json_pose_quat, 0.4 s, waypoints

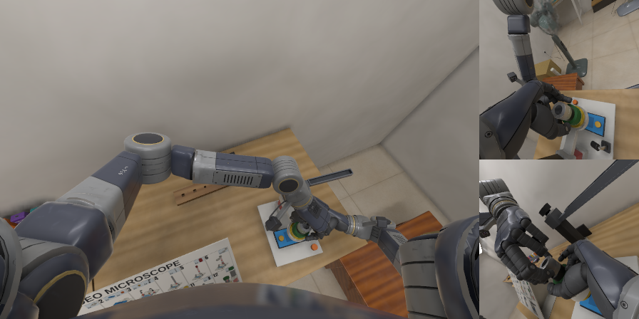R 241 -196 181, -44 89 -9, 89 45 3, 34, tips 15 13 124, 15 80 125, 6 43 74, -10 40 66, -21 39 60. L 238 -193 212, 3 0 -100, 53 85 1, 49, tips 15 -14 124, 24 -79 126, 6 -79 125, -10 -40 66, -21 -39 59. Base. Head 0 60. Camera 99 -2 853, 49 0 -87, 0 -100 0
{"right": {"position": [0.241, -0.196, 0.181], "rotation": [0.568, -0.379, -0.633, -0.365], "gripper": 0.034, "thumb": [0.015, 0.013, 0.124], "index": [0.015, 0.080, 0.125], "middle": [0.006, 0.043, 0.074], "ring": [-0.010, 0.040, 0.066], "little": [-0.021, 0.039, 0.060]}, "left": {"position": [0.238, -0.193, 0.212], "rotation": [0.015, 0.274, 0.962, 0.003], "gripper": 0.049, "thumb": [0.015, -0.014, 0.124], "index": [0.024, -0.079, 0.126], "middle": [0.006, -0.079, 0.125], "ring": [-0.010, -0.040, 0.066], "little": [-0.021, -0.039, 0.059]}, "base": [0.000, 0.000, 0.000], "head": [0.000, 1.052]}

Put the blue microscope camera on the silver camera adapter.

{"right": {"position": [0.256, -0.229, 0.184], "rotation": [0.568, -0.378, -0.634, -0.364], "middle": [0.006, 0.043, 0.073], "ring": [-0.010, 0.041, 0.066]}, "left": {"position": [0.241, -0.183, 0.242], "rotation": [0.015, 0.272, 0.962, 0.004], "gripper": 0.060, "thumb": [0.015, -0.008, 0.124], "index": [0.024, -0.085, 0.126], "middle": [0.006, -0.085, 0.125]}, "head": [0.002, 1.051]}
